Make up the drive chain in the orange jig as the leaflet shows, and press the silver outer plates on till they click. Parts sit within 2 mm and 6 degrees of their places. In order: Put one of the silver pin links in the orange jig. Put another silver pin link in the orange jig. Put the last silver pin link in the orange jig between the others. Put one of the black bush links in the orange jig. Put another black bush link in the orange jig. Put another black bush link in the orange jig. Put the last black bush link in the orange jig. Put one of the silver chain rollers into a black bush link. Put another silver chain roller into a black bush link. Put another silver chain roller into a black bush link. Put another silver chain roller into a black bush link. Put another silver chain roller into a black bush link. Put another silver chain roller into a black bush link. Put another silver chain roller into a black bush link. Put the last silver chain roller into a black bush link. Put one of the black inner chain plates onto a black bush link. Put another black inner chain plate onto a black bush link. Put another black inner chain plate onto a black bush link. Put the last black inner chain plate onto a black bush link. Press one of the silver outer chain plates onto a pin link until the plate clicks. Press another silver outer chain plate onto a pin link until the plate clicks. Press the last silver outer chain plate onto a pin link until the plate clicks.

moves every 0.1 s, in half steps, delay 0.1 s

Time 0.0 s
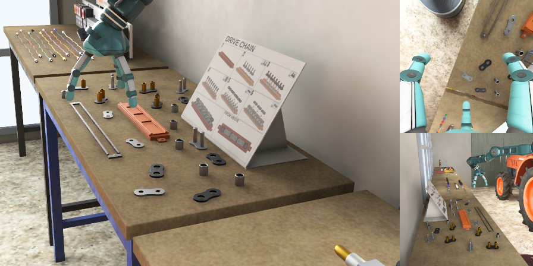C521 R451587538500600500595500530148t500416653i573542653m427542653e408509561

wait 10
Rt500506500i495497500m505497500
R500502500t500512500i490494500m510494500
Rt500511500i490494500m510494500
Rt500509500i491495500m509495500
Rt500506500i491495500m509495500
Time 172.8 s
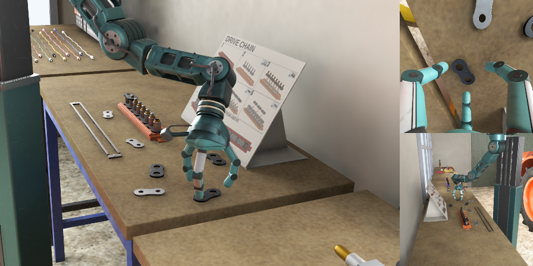C521 R508631516500600500530500595082t500451652i543525653m457525652e456561564

hold
hold
Ri494497500
Ri496498501
Ri496498501
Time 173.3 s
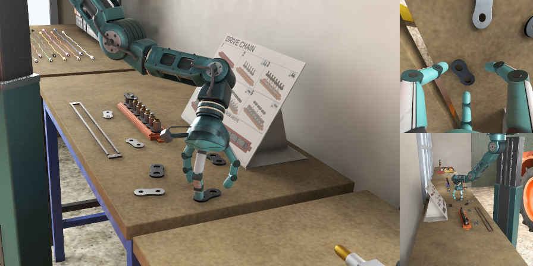C521 R508631516501600500530500595081t500451652i542524653m457525652e456561564

Ri496498501
Ri495497501
Ri495497500
Ri494497500
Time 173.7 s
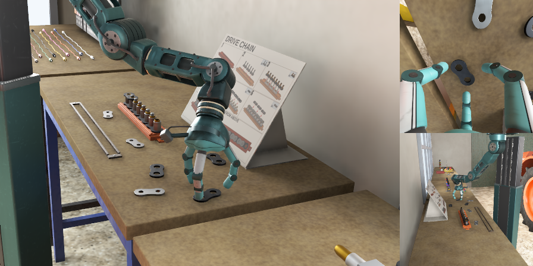C521 R508631516501600500530500595077t500451652i537521654m457525652e456561564

Ri494497500
Ri494497500
Ri494497500
Ri494497499
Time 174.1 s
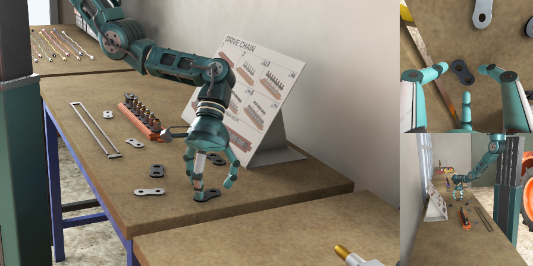C521 R508631516501600500530500595072t500451652i530517654m457525652e456561564

Ri494496499
R500502500t500503500i495497499m502499500
R500508500t500505500i494496499m504498500
R500514500501498502500t500505500i494497499
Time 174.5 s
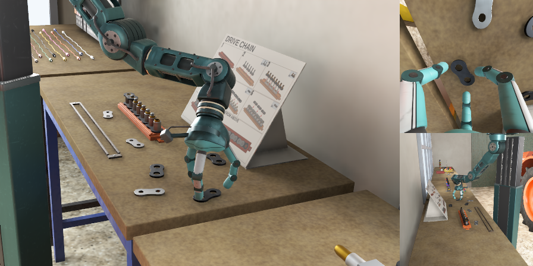C521 R508631516501600500530500595067t500452652i523513653m458524652e456561564

R498516501t500505500i495497499m504498500
R500512500t500505500i496497500m504498500
R500506500t500505500i496498500m504498500
Rt500499500i496498500m504497500
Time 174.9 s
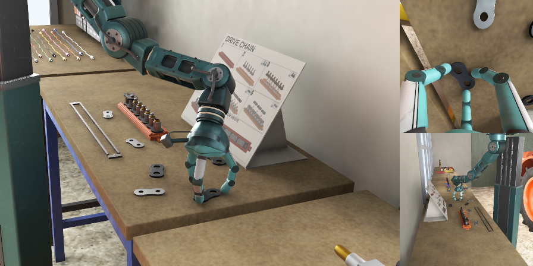C521 R508634516500600500529500596054t500458652i517510652m462522652e457559564

Ri496498500m501500500
Ri496498500
Ri496498500
Ri496497500
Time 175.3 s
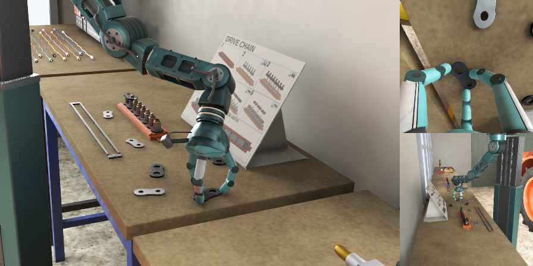C521 R508634516500600500529500596050t500457652i513507653m464521652e457559564

Rt500503500i496498498m505497499
Rt500506499i494497496m508495498
Rt500506499
Rt500506499i495497497
Ri495497498m506496499
Rt500505499i494496497m507496499
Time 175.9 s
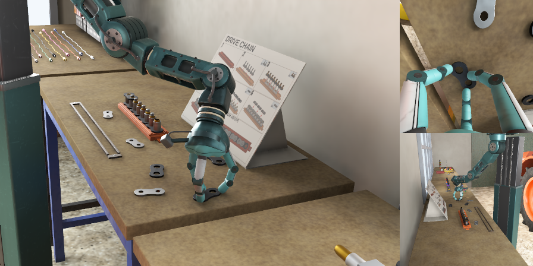C521 R508634516500600500529500596042t500462652i510506651m468519651e457559564

Rt500505499i493496496m508496499
Rt500505499i492495495m509495498
Ri490494495m510494498
R497502499t500505499i489494494m511494497
Rt500506499i488493493m512493497
R500502500i487493492m513492496
R500500500t500507498i486492491m514492496
Rt500508498m515491496
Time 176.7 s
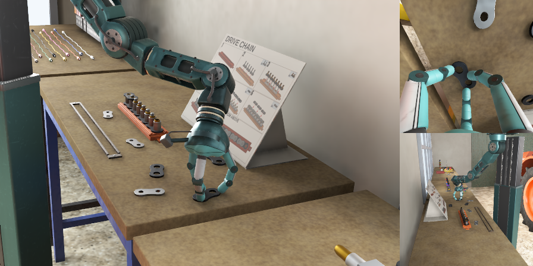C521 R508634516500600500529500596039t500464651i509505651m468519652e457560564

Rm515491495
R500498500
hold
R500496500
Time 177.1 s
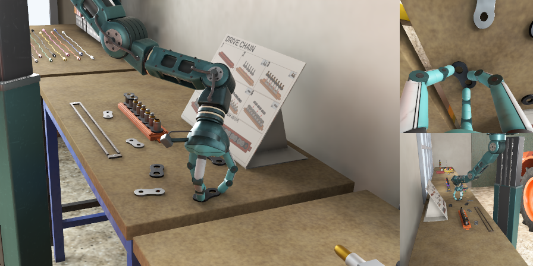C521 R508634516500600500529500596039t500464651i509505651m468519652e457560564

R500492500
R500488500
R500480500
R500474500
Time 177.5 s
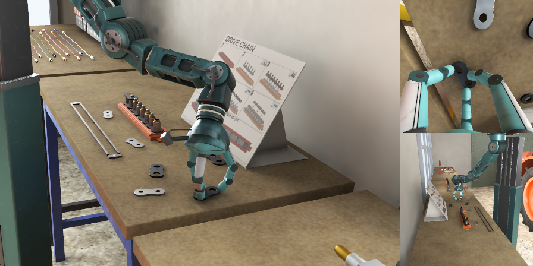C521 R508632516500600500529500596039t500464651i509505651m468519652e457560564

R500470500
R498470501
R498482501
R500494500
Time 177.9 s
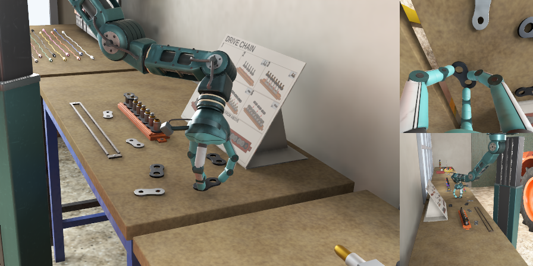C521 R508626516500600500529500596039t500464651i509505651m468519652e455561564

hold
hold
R495494516500494500500
R486486534500488500500
R478484554500480500500
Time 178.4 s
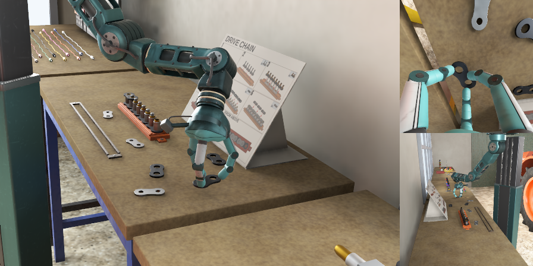C521 R507625517500600500527500596039t500464651i509505651m468519652e454563565

R472484568500474500500
R466486583500470500500
R463486591500466500500
R463488595500464500500
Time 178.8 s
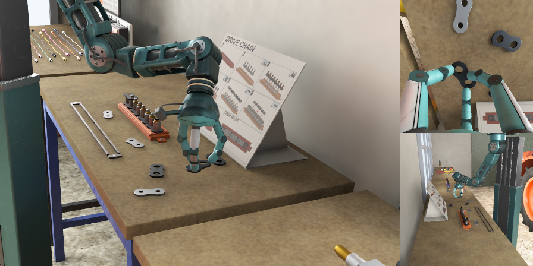C521 R501622532500600500509500600039t500464651i509505651m468519652e443573575

R463488595500464500500
R463488595500464500500
R462488593500464500500
R462488593502464499500
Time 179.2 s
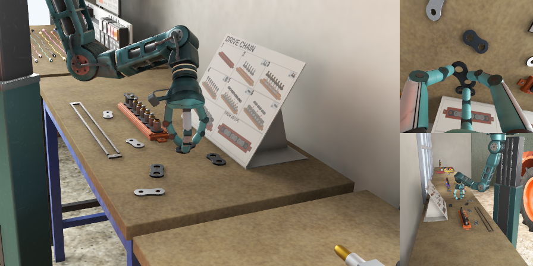C521 R493619552500600499482501598039t500464651i509505651m468519652e429581586

R463490595503464501500
R463492595501464502500
R463492595500464500500
R463492595500464500500
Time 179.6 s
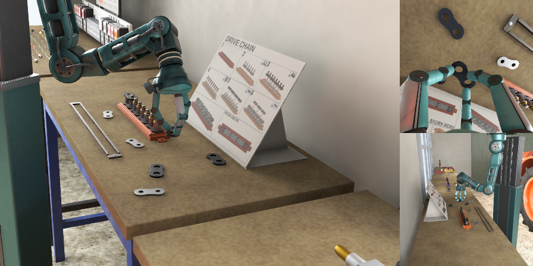C521 R485617573500600499456501590039t500464652i509505651m468519652e415584592

R463492595503464501500
R462494593503464501500
R465496590501466502500
R470500578501472502500
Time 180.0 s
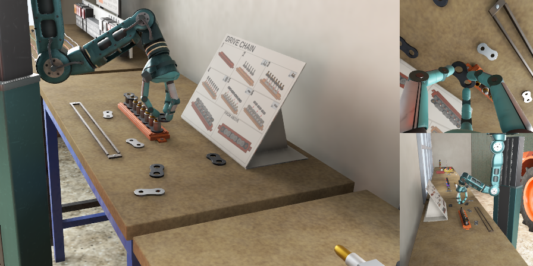C521 R476615594501600499433502574039t500464652i509505651m468519652e405585593

R476504564503476501500
R488512542502484499500
R495516521
R496512506503498501500
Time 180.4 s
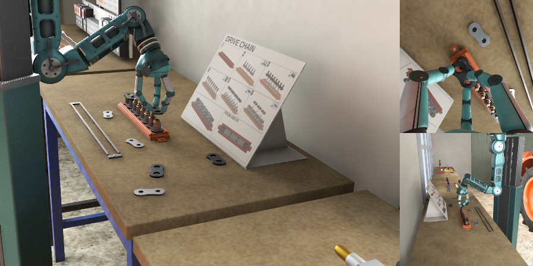C521 R471616608501600498420502560039t500464652i509505651m468519652e402585592

hold
R502500499500500500500
hold
R501500502
